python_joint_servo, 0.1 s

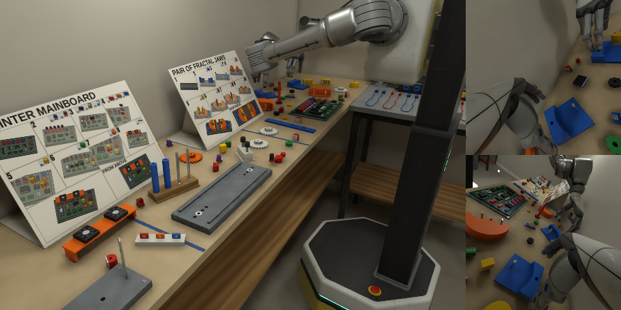R joints 44 62 -37 73 108 -81 -76, 641 -435 77, 0 0 -100, 7 100 0, 92, tips 10 -3 134, 25 105 136, 7 105 135, -11 43 71. L joints 67 14 -73 81 39 -61 54, 684 -155 77, -1 0 -100, -84 54 0, 92, tips 10 3 134, 25 -105 136, 6 -105 135, -11 -44 71. Torso joints 734. Base. Camera -224 1293 533, 54 -71 -45, -80 -60 0
right.servo_j([0.772, 1.075, -0.648, 1.272, 1.885, -1.414, -1.318])
right.gripper.move(0.092)
right.move_thumb(0.010, -0.003, 0.134)
right.move_index(0.025, 0.105, 0.136)
right.move_middle(0.007, 0.105, 0.135)
right.move_ring(-0.011, 0.043, 0.071)
left.servo_j([1.174, 0.239, -1.273, 1.407, 0.673, -1.072, 0.938])
left.gripper.move(0.092)
left.move_thumb(0.010, 0.003, 0.134)
left.move_index(0.025, -0.105, 0.136)
left.move_middle(0.006, -0.105, 0.135)
left.move_ring(-0.011, -0.044, 0.071)
torso.move(0.734)
base.move(0.000, 0.000, 0.000)

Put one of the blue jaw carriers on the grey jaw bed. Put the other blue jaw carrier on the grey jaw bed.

right.servo_j([0.770, 1.062, -0.652, 1.258, 1.878, -1.409, -1.328])
right.move_thumb(0.010, -0.004, 0.134)
right.move_index(0.026, 0.105, 0.135)
right.move_middle(0.006, 0.106, 0.135)
left.servo_j([1.165, 0.231, -1.279, 1.389, 0.666, -1.059, 0.935])
left.move_thumb(0.010, 0.004, 0.134)
left.move_index(0.026, -0.106, 0.135)
left.move_middle(0.006, -0.106, 0.135)
